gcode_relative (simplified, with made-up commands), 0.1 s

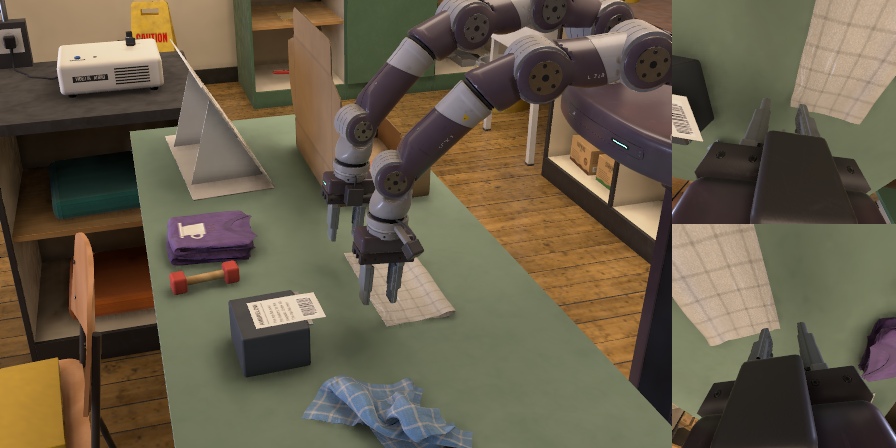R 610 -116 57, 11 0 -99, 99 0 11, 38. L 612 114 57, 9 1 -100, -100 -1 -9, 38. Base. Camera 974 1241 815, -22 -86 -47, -97 25 -1

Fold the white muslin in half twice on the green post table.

T1 G91 G1 X-4.8 Y0.1 Z7.1 A0.0 B0.4 C0.0 S37.8
T2 G91 G1 X-5.5 Y2.8 Z7.3 A-0.1 B0.4 C0.0 S37.8
